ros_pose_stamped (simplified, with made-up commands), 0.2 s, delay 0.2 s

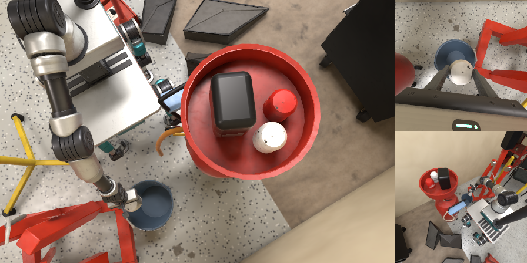R 560 -187 522, 23 -8 -97, -21 -98 3, 74. Camera 624 166 1963, -14 7 -99, 51 86 -1
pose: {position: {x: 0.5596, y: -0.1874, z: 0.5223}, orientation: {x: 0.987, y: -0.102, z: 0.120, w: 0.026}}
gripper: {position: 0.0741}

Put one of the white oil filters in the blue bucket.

pose: {position: {x: 0.5597, y: -0.1875, z: 0.5111}, orientation: {x: 0.987, y: -0.102, z: 0.120, w: 0.026}}
gripper: {position: 0.0515}
